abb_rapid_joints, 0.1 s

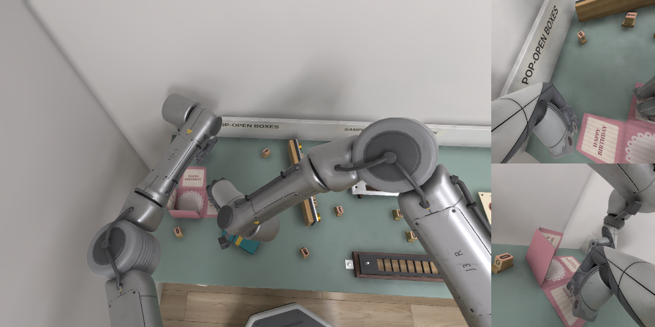R joints 111 14 -117 97 -152 49 -45, 613 145 13, 24 26 -94, 90 31 31, 0, tips 23 48 87, 18 53 135, 6 47 80, -11 44 71. L joints 72 29 -58 61 75 -86 -15, 754 164 19, -27 42 -87, -47 73 50, 0, tips 22 -47 87, 19 -52 134, 7 -47 80, -11 -44 72. Torso joints 681. Base. Camera 323 110 784, 45 -10 -89, -24 -97 -1
T_ROB_R: MoveAbsJ [110.6,13.6,-117.0,97.4,-152.2,48.7,-44.6], vmax, fine, tool0;
T_ROB_R: g_MoveTo 0.0;
T_ROB_R: Set_thumb [22.5,47.7,86.5];
T_ROB_R: Set_index [18.3,53.2,134.9];
T_ROB_R: Set_middle [6.5,46.9,80.4];
T_ROB_R: Set_ring [-10.7,43.8,71.2];
T_ROB_L: MoveAbsJ [71.8,28.9,-58.0,60.6,74.7,-85.6,-15.4], vmax, fine, tool0;
T_ROB_L: g_MoveTo 0.0;
T_ROB_L: Set_thumb [22.5,-47.4,86.7];
T_ROB_L: Set_index [18.6,-51.8,134.2];
T_ROB_L: Set_middle [6.7,-47.2,80.4];
T_ROB_L: Set_ring [-11.1,-43.9,71.7];
Set_torso [680.5];
Set_base [0.0,0.0,0.0];

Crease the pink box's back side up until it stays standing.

T_ROB_R: MoveAbsJ [110.5,13.6,-117.0,97.3,-152.4,48.4,-44.7], vmax, fine, tool0;
T_ROB_R: Set_thumb [22.5,47.8,87.0];
T_ROB_R: Set_index [17.2,54.5,135.0];
T_ROB_R: Set_middle [6.5,46.9,80.3];
T_ROB_R: Set_ring [-10.7,43.8,71.1];
T_ROB_L: MoveAbsJ [71.8,28.8,-58.1,60.6,74.6,-85.5,-15.4], vmax, fine, tool0;
T_ROB_L: Set_thumb [22.5,-47.9,87.0];
T_ROB_L: Set_index [17.9,-52.3,134.6];
T_ROB_L: Set_middle [6.5,-47.0,80.9];
T_ROB_L: Set_ring [-10.3,-43.8,72.1];
Set_base [-0.1,0.0,0.0];
